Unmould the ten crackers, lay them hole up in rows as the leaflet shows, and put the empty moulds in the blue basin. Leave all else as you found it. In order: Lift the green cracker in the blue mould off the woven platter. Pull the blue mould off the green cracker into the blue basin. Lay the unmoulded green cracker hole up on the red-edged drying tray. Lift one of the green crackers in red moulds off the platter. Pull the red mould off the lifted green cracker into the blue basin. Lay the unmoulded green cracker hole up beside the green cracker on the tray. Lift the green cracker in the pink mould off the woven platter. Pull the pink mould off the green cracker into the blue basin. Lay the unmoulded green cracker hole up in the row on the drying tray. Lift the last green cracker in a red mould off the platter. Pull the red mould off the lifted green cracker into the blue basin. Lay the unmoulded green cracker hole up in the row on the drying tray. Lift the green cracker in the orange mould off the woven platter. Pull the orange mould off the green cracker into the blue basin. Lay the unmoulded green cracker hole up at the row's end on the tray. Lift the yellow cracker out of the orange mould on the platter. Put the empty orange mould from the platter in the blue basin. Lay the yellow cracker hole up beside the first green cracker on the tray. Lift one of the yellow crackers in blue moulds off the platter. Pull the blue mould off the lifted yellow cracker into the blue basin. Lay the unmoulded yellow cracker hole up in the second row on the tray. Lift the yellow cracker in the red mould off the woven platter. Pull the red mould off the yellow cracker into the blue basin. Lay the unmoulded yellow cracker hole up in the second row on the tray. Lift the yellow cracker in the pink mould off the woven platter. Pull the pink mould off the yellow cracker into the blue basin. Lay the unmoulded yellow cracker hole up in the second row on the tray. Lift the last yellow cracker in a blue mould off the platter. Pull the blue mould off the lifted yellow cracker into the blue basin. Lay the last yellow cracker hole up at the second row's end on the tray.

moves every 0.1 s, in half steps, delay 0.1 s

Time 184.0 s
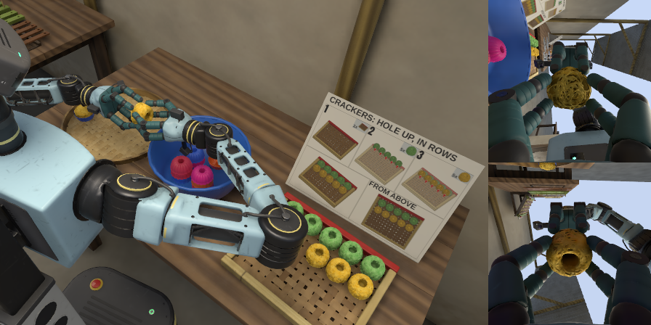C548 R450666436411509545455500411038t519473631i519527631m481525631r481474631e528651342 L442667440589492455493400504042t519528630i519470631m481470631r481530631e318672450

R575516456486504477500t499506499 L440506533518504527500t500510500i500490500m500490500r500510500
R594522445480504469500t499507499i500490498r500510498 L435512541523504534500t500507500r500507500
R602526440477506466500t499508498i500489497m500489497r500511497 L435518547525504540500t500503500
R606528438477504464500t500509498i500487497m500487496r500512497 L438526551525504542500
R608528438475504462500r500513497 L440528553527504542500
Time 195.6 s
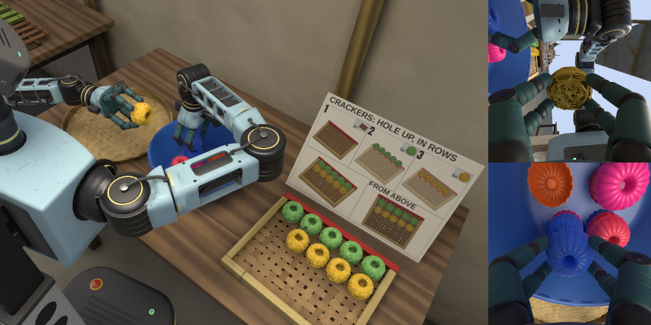C548 R477701449495600502455500411043t519470631i519529631m481530631r481471631e520640384 L443667440589491455492400504038t519526631i519472631m481472631r481527631e319672450

R502538500
hold
hold
hold
hold
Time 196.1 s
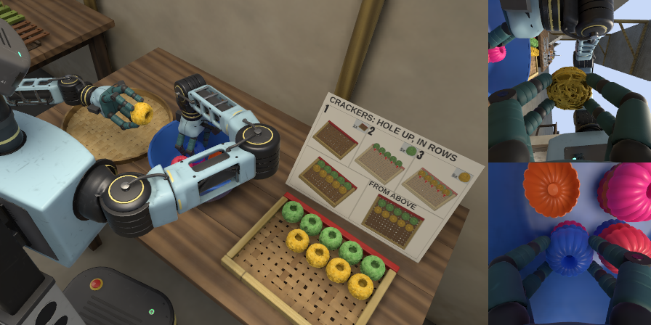C548 R478709450500600500455500411043t519470631i519529631m481530631r481471631e519643387 L443667440589491455492400504038t519526631i519472631m481472631r481527631e319672450

Rt500504500i500494499m500493499r500506499
R500496498t500499500i500499500m500499500r500499500
R498486498t500498500i500502500m500502500r500498500
R498474496502500504500t500496500i500504500m500504500r500496500 Li501508498m501509498r501492498
R498458494507500512500i500504500m500504500 Li501508498m501509498r501492498
R495446490512500521500 Li501508498m501509498r501492498
R495438488516500531500i500503500m500503500r500498500 Li501508499m501509499r501492499
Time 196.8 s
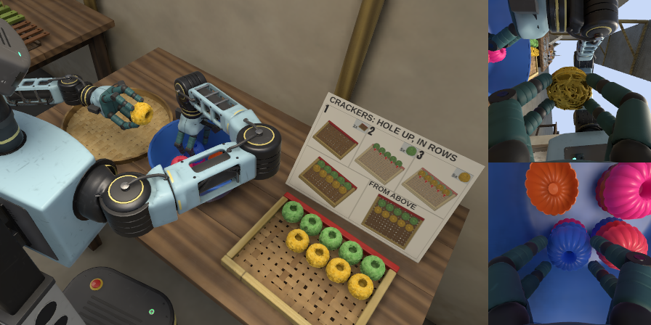C548 R478706450498600501455500411051t519466631i519533631m481533631r481467631e520642385 L443667440589491455492400504038t519526631i519472631m481472631r481527631e319672450

R493438486519500539500m500502500r500498500e531494433 Li501508499m501509499r501492499
R491442485521500543500 Li501508499m501509498r501492498
R489444485521500544500 Li501508498m501509498r501492498
R485448481521500544500t499499500 Li501508498m501509498r501492498
R480450477521500544500 Li501508498m501509498r501493498
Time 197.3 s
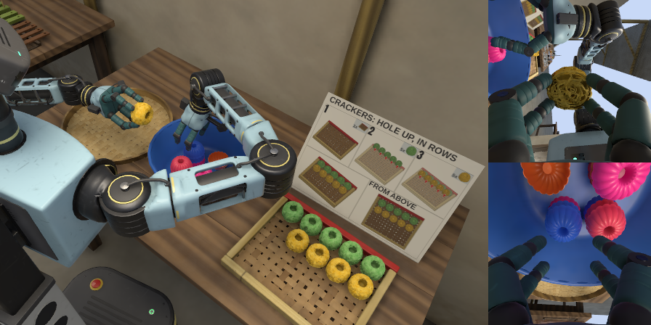C548 R475694448472595515455501411054t519465631i519535631m481535631r481465631e526641372 L443667440589491455492400504038t519526631i519472631m481472631r481527631e319671450

R476454472522500546500 Li501508499m501509498r501492499
R472456470522500546500 Li501508499m501509498r501492499
R472458470522500546500 Li501508499m501509498r501492499
R472458470521500544500 Li501508498m501509498r501492498
R472458472523500544500 Li501508498m501509498r501492498
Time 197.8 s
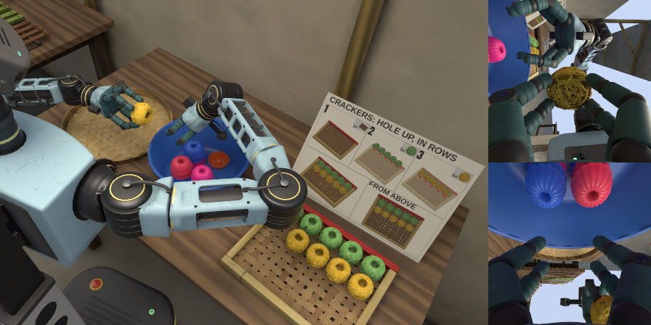C548 R470684443444578529455500411055t518464631i519535631m481535631r481465631e529644356 L443667440589491455492400504038t519526631i519472631m481472631r481527631e319671450

R472458472523500544500 Li501508498m501509498r501492498
R470458472523500544500 Li501508498m501509498r501492498
R470458470521500544500 Li501508499m501509498r501492499
R470458470522500546500 Li501508499m501509498r501492499
R470460472522498546500 Li501508499m501509498r501492499
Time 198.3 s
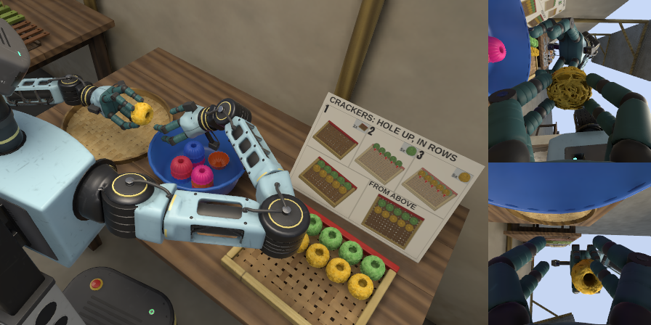C548 R463674437423551540454501411055t518464631i519535631m481535631r481465631e529646343 L443667440589491455492400504038t519526631i519472631m481472631r481527631e319671450

R468464474524498546500 Li501508498m501509498r501492498
R466468481523500544500 Li501508498m501509498r501492498
R469478490519500537500 Li501508498m501509498r501492498
R472490500514500529500 Li501508499m501509498r501492498
R480496504509500517500 Li501508499m501509498r501492498
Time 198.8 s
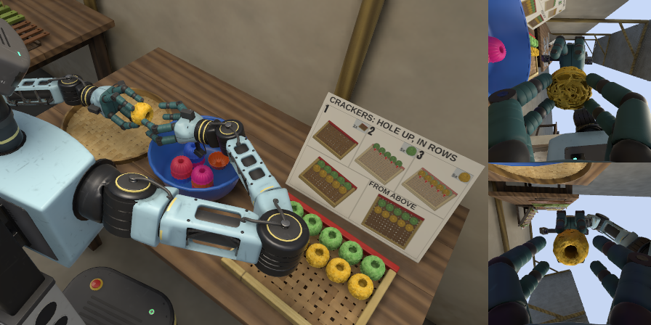C548 R457666433412517545454500411055t518464631i519535631m481535631r481465631e527647336 L443667439589491455492400504038t519526631i519472631m481472631r481527631e319671450

Li501508499m501509498r501492498
Li501508498m501509498r501493498
Li501508498m501509498r501493498
Li501508498m501509498r501492498
Li501508499m501509498r501492499
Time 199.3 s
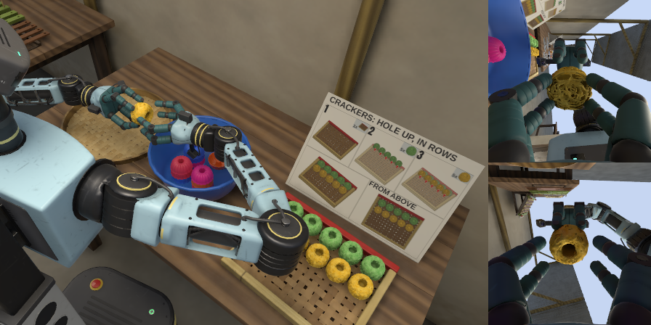C548 R454666434411509545454500411055t518464631i519535631m481535631r481465631e528648337 L443667439589491455492400504038t519526631i519472631m481472631r481527631e319671450

R486500505t500505500i500495500m500495500r500505500 Li501508499m501509498r501492499
R467502515 Li501508499m501509498r501492499
R459502517t500505500i500495500m500495500r500505500 Li501508498m501509498r501492498
R469502512t500505500i500495500m500495500r500505500 Li501508498m501509498r501492498
Rt500505500i500495500m500495500r500505500 Li501508498m501509498r501492498
R494500498500500500500t500499500i500495500m500495500r500505500 Li501508499m501509498r501492499
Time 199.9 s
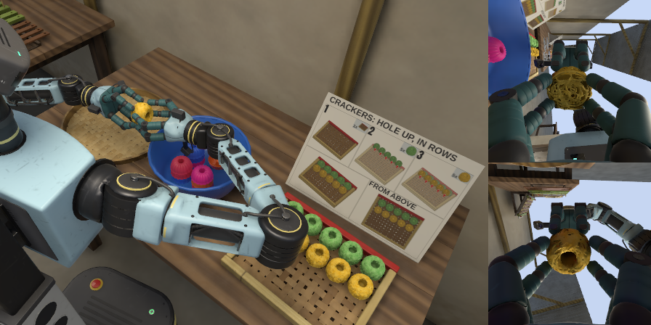C548 R449666436411509545455500411044t518470631i519530631m481530631r481470631e528650342 L443667440589491455492400504038t519526631i519472631m481472631r481527631e319671450

Ri500495500m500495500r500501500 Li501508498m501510497r501492498
Rt500503499i500498499m500497499r500503499 Lt499494498i501510498m501511497r501490498
Rt500508499i500494499m500493498r500509498 Lt499495499i501509498m501510498r501492498
R498498500t500511498i500489497m500489497r500515496 Li501508498m501509498r501492498
Rt500510498i500488497m500488497r500515497 Li501508498m501509498r501492498
Ri500488497m500488497 Lt500494499i501509498m501510498r501491498
Rr500513497 Lt500495499i501507499m501508498r501493499
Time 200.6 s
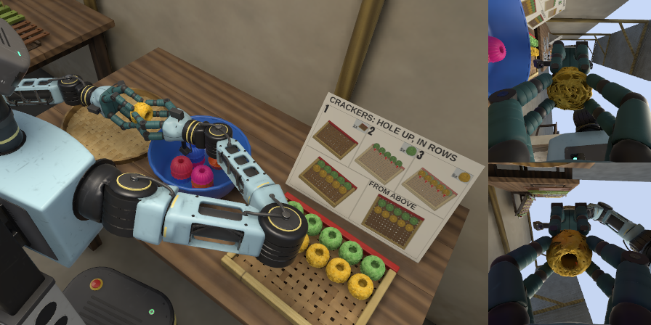C548 R449666437411509545454500411037t519473630i519526631m481526631r481473631e528651342 L443667440589491455492400504038t519527630i519472631m481472631r481528631e319671450

Ri500487497 Lt500498500i500502500m500503500r500498500
R500500496 L496500500t500501500i500499500m500499500r500501500
R507500491500500498500 L488500503500500502500t500503500i500497500m500497500r500503500
R521502486498500496500 L479500508502500506500t500505500i500495500m500495500r500505500
R546506474491502487500t500507499i500490498m500490498r500511498 L467500515509502515500t500516500i500484500m500483500r500517500
R567514463484504477500t500505499i500492498m500492498r500508498 L461500519516502527500t500527500i500473500m500473500r500527500
R583520454480504469500 L457500521521502537500t500532500i500468500m500468500r500532500
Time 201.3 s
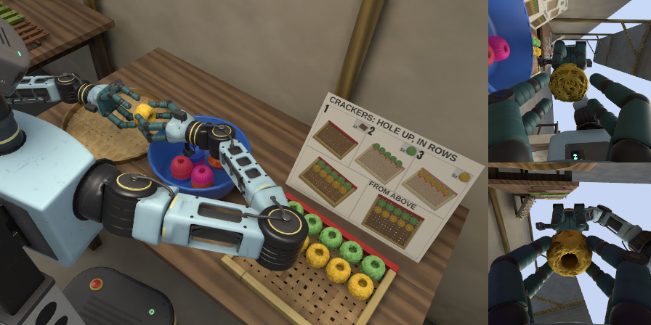C548 R452667435412512545454500411037t519473630i519526631m481526631r481474631e528649339 L440667441589495455495400502052t519534631i519466631m481466631r481534631e316669450

R590526449477504466500t500506499i500490498m500490498r500510498 L458500523523502540500t500522500m500477499
R594528449477504464500t500507499i500488497m500489497r500511497 L458502525523502542500
R594530449475504462500t500508499i500487497m500487497r500513497e482480443 L460504529523502542500
R594530449475506462500e480486451 L462506531525502542500e497444508
R594530447475506462500 L464506531525504542500
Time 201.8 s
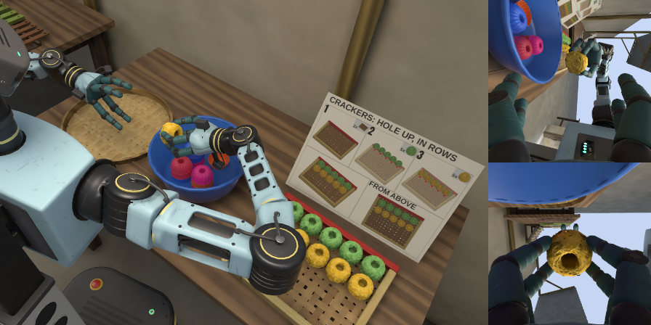C548 R473673424421542544450497413037t519473631i519526631m481526631r481474631e523642322 L431669447584530455526405484112t519566631i519434631m481435631r481566631e310653451

R594530447475506462500i500487496 L464506529525504544500
R594530449475504462500 L464506527525504544500
R592530449473504462500 L466506529525502544500
R592530449475504462500 L466506529525502542500
R592530449475506462500 L466506529525502542500
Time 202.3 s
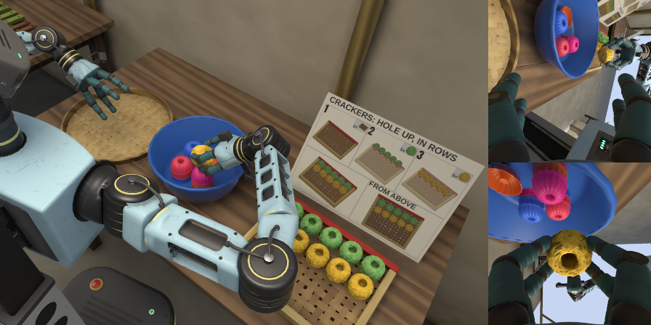C548 R491680414435566538446496416037t519473631i519526631m481526631r481473631e520639317 L424671453571559461550419469112t519566631i519434631m481434631r481566631e312646453

R592530449475506462500 L464506527525502542500
R592530449475506462500e496498494 L464508527525502544500
R592530449475504460500 L466508527525502544500
R592530449475504460500 L466508529525504544500
R592530449475506460500 L466508529523504542500
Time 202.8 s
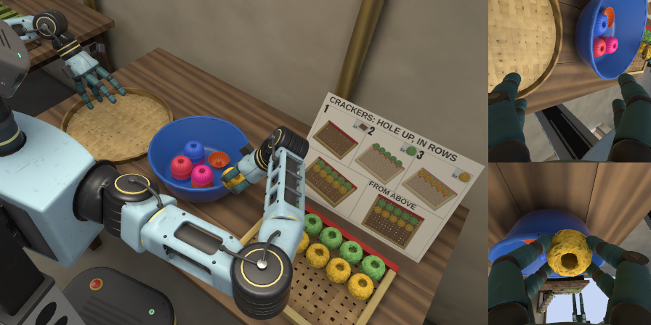C548 R511687403457586527442496419037t519473631i519526631m481526631r481473631e518637313 L416673459548584473571445456112t519566631i519434631m481434631r481566631e317640456

R590530449475506462500 L466510527523504542500
R591532451475506462500 L466510527525502542500
R587536451475504462500 L466510525525502542500
R581542456475504462500 L468510525525502542500
R558548468477504468500 L472508522521502537500e533472510
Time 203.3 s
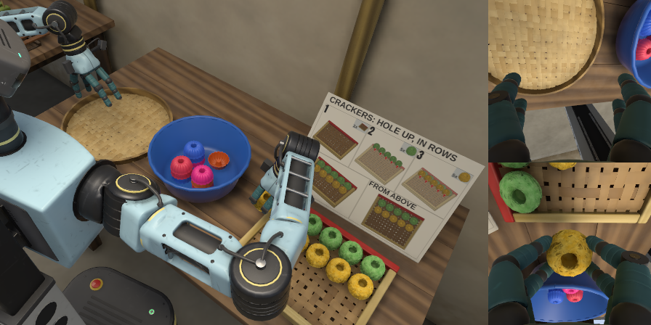C548 R531694392483598511438498421037t519473631i519526631m481526631r481473631e518636313 L409675466519598489582478447112t519566631i519434631m481434631r481566631e324634459

R535548479482504473500 L477506516516502529500e529480508
R515536491489502483500 L485502509509502517500e518486505
Rt499506498i501490497m501490497r501511497
Rt499505499i501492498m501492498r501509498
Ri501492498m501492498r501509498
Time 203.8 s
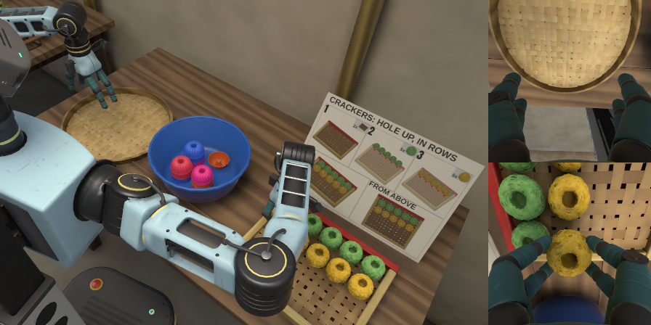C548 R540702388499600500436499423037t519473631i519526631m481526631r481473631e519636315 L404677470500600500583500445112t519566631i519434631m481434631r481566631e329631461

Ri501491498m501492498r501509498
Ri501491498m501492498r501509498
R498506498
R496518498
R496534498
R496548498
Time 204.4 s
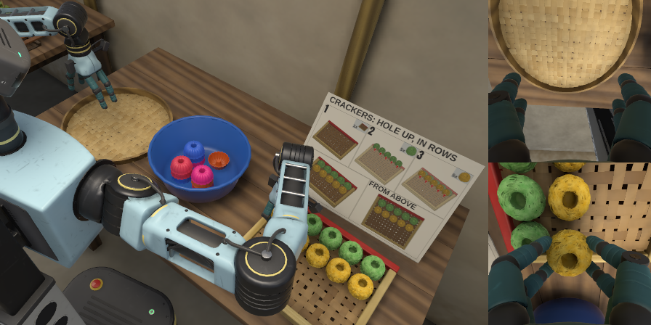C548 R540704388500600500436500423037t519473631i519526631m481526631r481473631e519636315 L404677470500600500583500445112t519566631i519434631m481434631r481566631e329631461

R498548498e507514510
R498538500
R498526500
R498516500i501491498m501492498r501509498
R498510498i501491498m501492498r501509498
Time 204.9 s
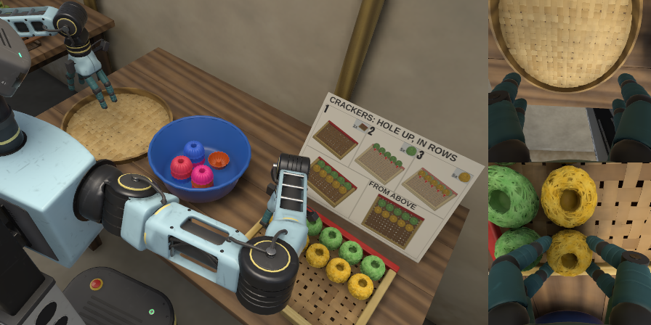C548 R540713388500600500436500423037t519473631i519526631m481526631r481473631e520638317 L404677469500600500583500445112t519566631i519434631m481434631r481566631e329631461

Ri501491498m501492498r501509498
Ri501491498m501492498r501509498
Ri501491498m501492498r501509498
Ri501491498m501492498r501509498
Ri501491498m501492498r501509498
Rt500504499i501494499m501494499r501507499
R498498498t500501500i500498500m500498500r500502500
R498496498t500499500i500501500m500501500r500499500
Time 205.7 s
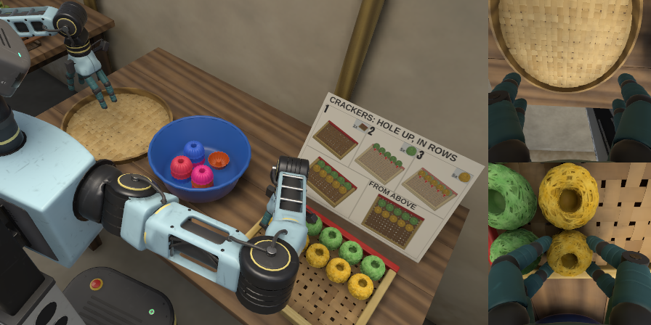C548 R540714388500600500436500423038t519473631i519527631m481527631r481473631e520638317 L404677470500600500583500445112t519566631i519434631m481434631r481566631e329631461

R498488496t500497500i500503500m500503500r500497500
R498474496t500495500i500505500m500505500r500495500
R503446492t500491500i500509500m500509500r500491500
R513422485t500494500i500507500m500507500r500493500
R537412465
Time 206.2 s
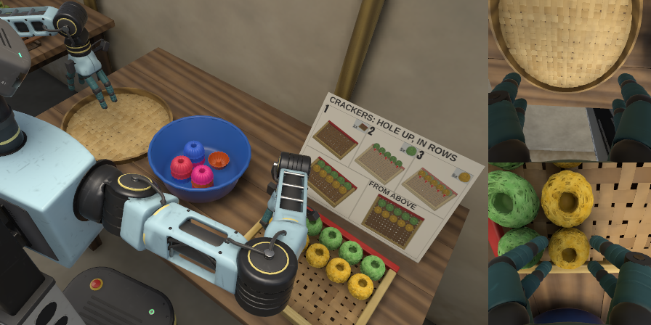C548 R540709387500600500436500423052t519465631i519533631m481533631r481466631e519637315 L404677470500600500583500445112t519566631i519434631m481434631r481566631e329631461

R562414445
R581420428
R590424421
R594426419e487498483
R594426419 L498500500
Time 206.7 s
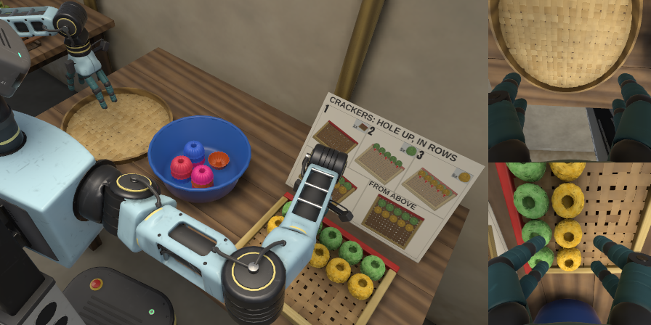C548 R555691374499600500436500423056t519464631i519536631m481536631r481464631e515633309 L404677469500600500583500445112t519566631i519434631m481434631r481566631e329631461

R594426419
R590428421
R577438432
R560452445
R536472467
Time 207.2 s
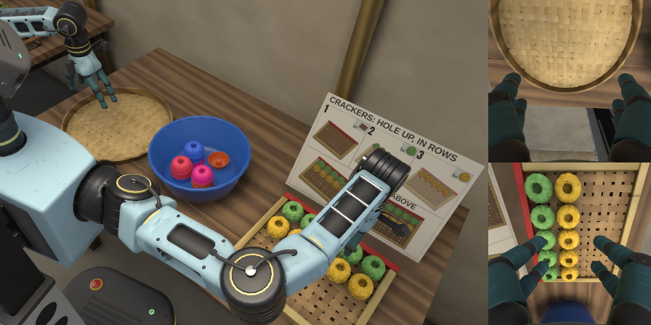C548 R573677358499600501436500423056t519464631i519536631m481536631r481464631e515633310 L405677470500600500583500445112t519566631i519434631m481434631r481566631e329631461

R517486483
hold
hold
hold
hold
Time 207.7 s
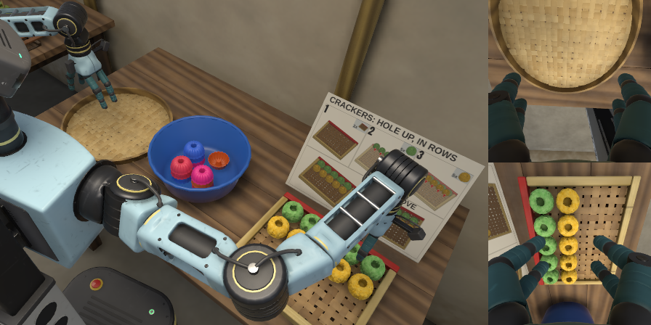C548 R577674355500600500436500423056t519464631i519536631m481536631r481464631e516633311 L404677470500600500583500445112t519566631i519434631m481434631r481566631e329631461

hold
hold
hold
hold
hold
